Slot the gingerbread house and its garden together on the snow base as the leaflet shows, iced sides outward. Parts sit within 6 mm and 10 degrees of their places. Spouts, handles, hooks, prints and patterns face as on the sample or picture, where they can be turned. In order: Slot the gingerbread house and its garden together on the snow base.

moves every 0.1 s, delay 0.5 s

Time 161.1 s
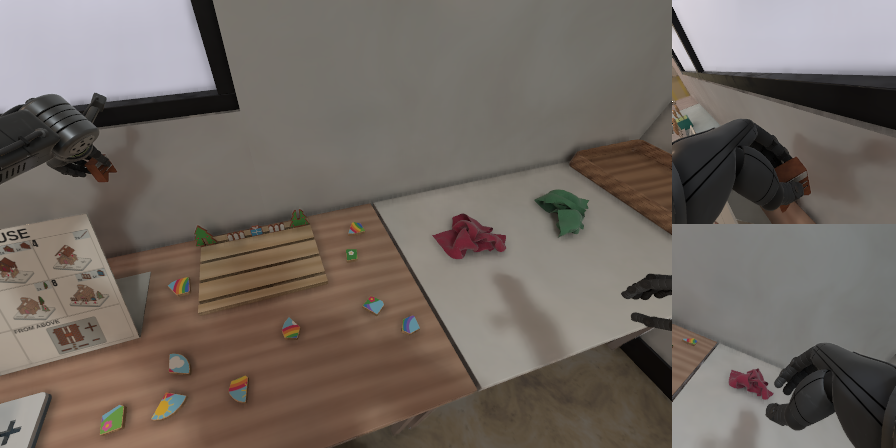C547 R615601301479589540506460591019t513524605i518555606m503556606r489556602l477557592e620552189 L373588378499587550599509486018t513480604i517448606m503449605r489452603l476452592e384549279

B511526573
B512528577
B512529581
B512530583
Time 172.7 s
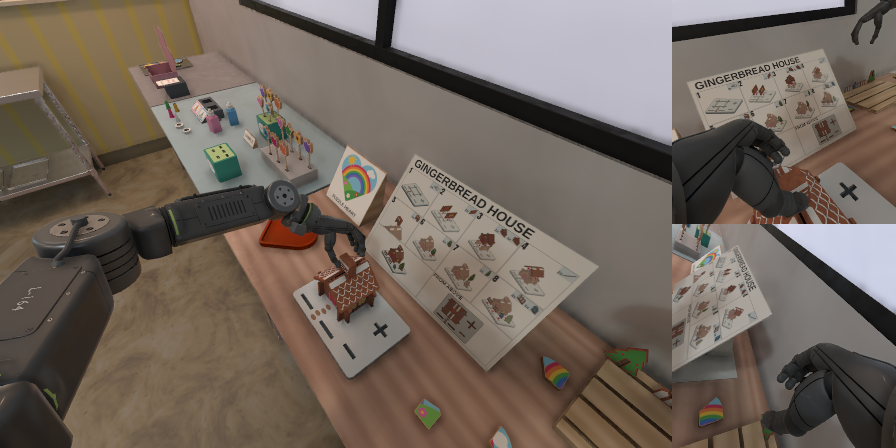C547 R632608281497599511519489598036t513516605i518563606m503564606r489564602l477566592e616537187 L508628345532586459412511454045t512490604i518432606m504433605r490433602l477432592e420575306

R527526468488511490500e503515498 L454483505505488500500
R531526471489510490500e506517504 L454484505505488500500
R535525474490510490500e508516507 L453484505505488500500
R537524477491510490500e510515511 L453485505505488500500
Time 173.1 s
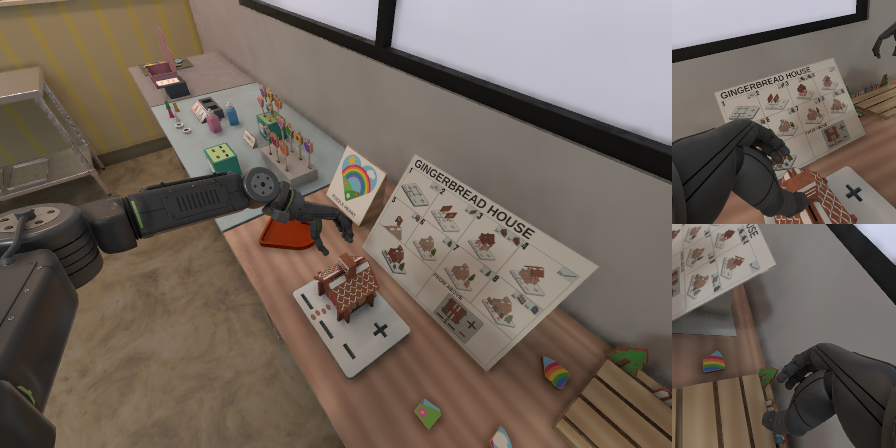C547 R639617268508600494530503595036t513516605i518563606m503564606r489564602l477566592e614534185 L500618347536587465416513447045t512490604i518432606m504432605r490431602l477430592e410569302

R539524480491509491500e511516512 L452485505505487500500
R541524482492509491500e513516517 L452486505505487500500
R543523484492509490500e514517520 L452486504505487500500
R544523486493509490500e515518524 L452487505505487501500
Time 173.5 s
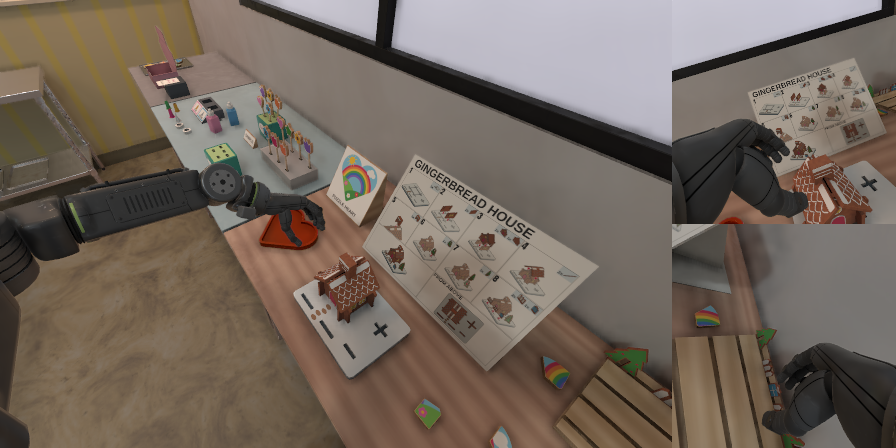C547 R648625257517596479542512590036t513516605i518563606m503564606r489564602l477566592e615538185 L485612349541588476425517436045t512490604i518432606m504432605r490431602l477430592e398564294

R544522489493509490500e515520526 L453487505505488501500
R545522493494508490500 L453488505505488501500
R546521497494508490500 L453489505505488501500
R545519502494508490500 L454490505504488501500
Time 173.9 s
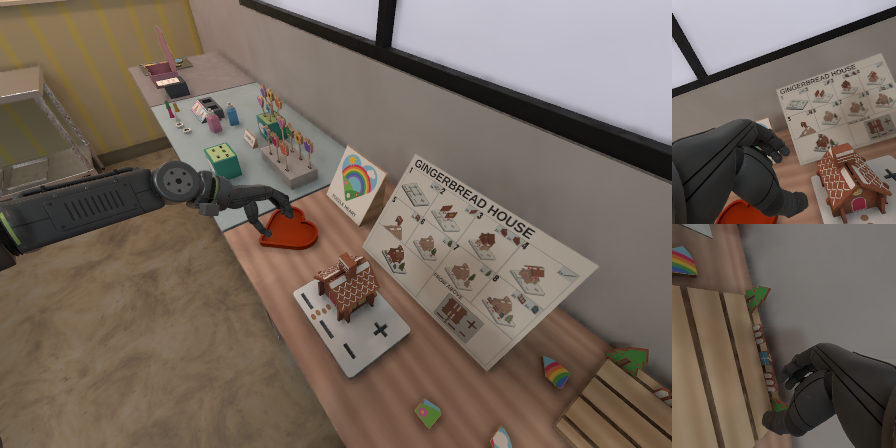C547 R662634249524591467554516583036t513516605i518563606m503564606r489564602l477566592e619543189 L469607352544589488435522427045t512490604i518432606m504432605r490431602l477430592e388560284

R542517506495507490500 L455491504504488501500
R535514508496506491500 L457494504504489501500
R527511507497504493500 L460496503504489501500
R516508504 L467500502504491501500
